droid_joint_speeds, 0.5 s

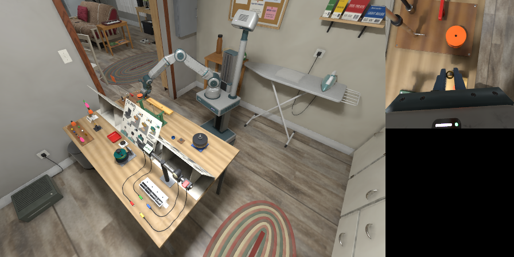R joints 42 47 18 81 137 -40 66, 612 -390 885, 16 -37 -92, -92 -39 -1, 17. Torso joints 483. Base. Camera 1063 967 1811, -42 -55 -72, -79 62 -1

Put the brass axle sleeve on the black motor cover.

[-0.12, -0.41, 0.13, 0.63, -0.11, 0.23, 0.01, 1.00, 0.000, 0.000, 0.000, 0.000]
